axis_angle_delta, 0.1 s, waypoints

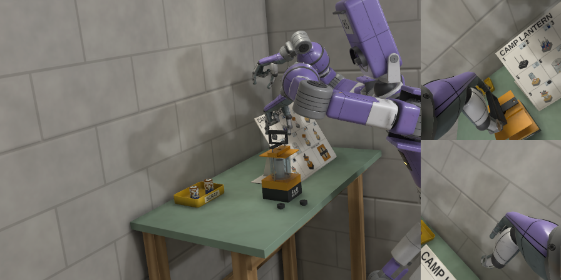R 465 -395 381, 32 -11 -94, 89 -30 34, 28, tips 16 17 124, 15 77 126, 6 44 74, -10 40 66. L 439 -115 243, 1 5 -100, -83 55 2, 46, tips 15 -7 125, 15 -93 126, 7 -45 63, -11 -43 55. Base. Camera 588 1597 643, 5 -97 -23, -99 -3 -11

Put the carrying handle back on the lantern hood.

right position: 0.0 0.0 0.0; rotation: -0.83 0.54 -0.18 0.3; gripper: 2.7; thumb: 0.0 0.0 0.0; index: 0.0 0.0 0.0; middle: 0.0 0.0 0.0; ring: 0.0 0.0 0.0
left position: 0.0 0.0 -0.2; rotation: -0.93 0.17 -0.32 0.1; gripper: 3.2; thumb: 0.2 -1.9 -0.1; index: 0.0 2.0 0.1; middle: 0.0 0.0 0.0; ring: 0.0 0.0 0.0
base: 0.0 0.0 -0.1
